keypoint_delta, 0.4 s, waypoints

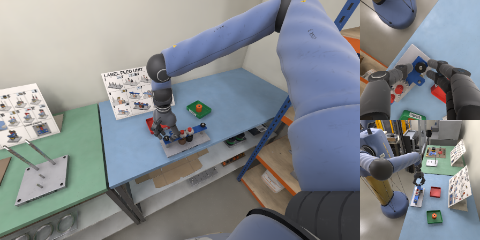R -69 566 465, 0 100 0, -88 0 47, 33, tips 0 -29 177, 15 27 178, -15 27 178. Base. Camera 674, 0 70 72, 100 0 0

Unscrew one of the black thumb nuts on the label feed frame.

R500501500493500503508500496t500505500i500496501m500495500 B500500500
